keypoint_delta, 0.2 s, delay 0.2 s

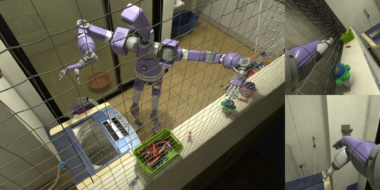R -519 1011 920, -27 68 -69, -92 -39 -2, 96, tips 15 -12 123, 21 106 124, 4 106 125, -13 107 122. L 539 1031 793, -21 86 -46, 53 49 69, 29, tips 55 -104 74, 27 -144 96, 4 -153 102, -18 -145 97. Base. Camera 2300, -2 79 62, 100 2 0

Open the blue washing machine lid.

R499500500 L500499501497499497502504503i500500500m500500500r500500500 B564450392
